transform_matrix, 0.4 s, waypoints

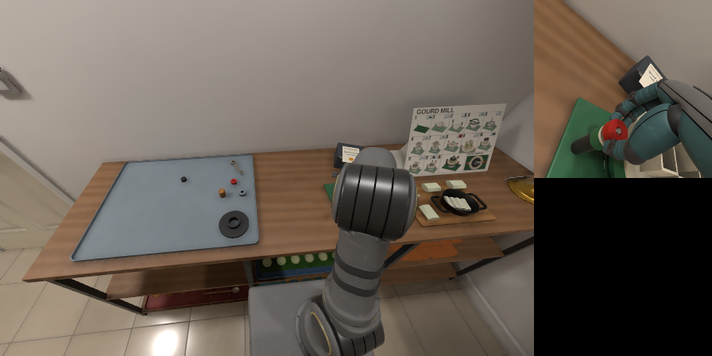R 479 -185 112, 0 0 -100, 95 -31 0, 19, tips 11 21 104, 21 52 105, 5 54 105. Base. Head -6 47. Camera 19 151 661, 68 -7 -73, -10 -99 0
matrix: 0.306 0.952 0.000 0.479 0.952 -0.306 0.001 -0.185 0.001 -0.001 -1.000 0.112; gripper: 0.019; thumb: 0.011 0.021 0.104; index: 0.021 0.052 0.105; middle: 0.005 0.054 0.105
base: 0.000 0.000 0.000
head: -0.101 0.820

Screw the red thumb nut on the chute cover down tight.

matrix: 0.463 0.886 -0.008 0.478 0.887 -0.463 0.003 -0.185 -0.001 -0.009 -1.000 0.112; gripper: 0.005; thumb: 0.019 0.040 0.098; index: 0.018 0.043 0.102; middle: 0.004 0.043 0.100
head: -0.103 0.820
